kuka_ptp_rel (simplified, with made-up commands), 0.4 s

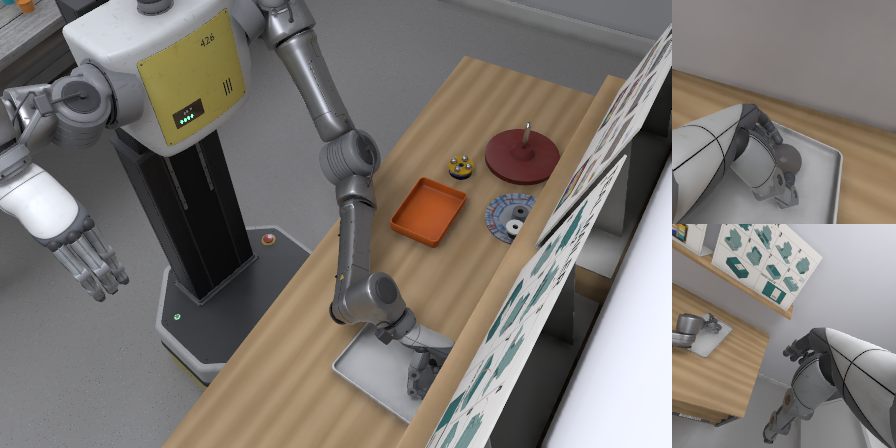R joints 59 116 -28 110 -71 77 -156, 443 -411 495, 0 0 -100, 100 0 0, 104, tips 9 -10 133, 25 112 135, 7 113 135, -11 113 131. L joints 50 -2 -51 51 -10 -62 130, 807 -76 13, 46 -43 -78, -66 -75 3, 30, tips 14 -19 123, 17 -83 124, 7 -47 80, -11 -44 71. Torso joints 730. Base. Camera 1070 -522 1187, -46 41 -78, 73 68 -7

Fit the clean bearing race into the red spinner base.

R: PTP_REL {A1 -0.04, A2 -0.10, A3 -0.01, A4 -0.08, A5 -0.07, A6 0.02, A7 -0.03}
L: PTP_REL {A1 0.09, A2 -0.05, A3 -0.06, A4 -0.22, A5 0.08, A6 0.11, A7 0.05}
L: GRIP(14.4)
L: SET_thumb({thumb_x -1.1, thumb_y 1.8, thumb_z 2.1})
L: SET_index({index_x -0.4, index_y 3.4, index_z -0.1})
L: SET_middle({middle_x 0.0, middle_y -0.5, middle_z -2.8})
L: SET_ring({ring_x -0.8, ring_y 0.0, ring_z -3.3})
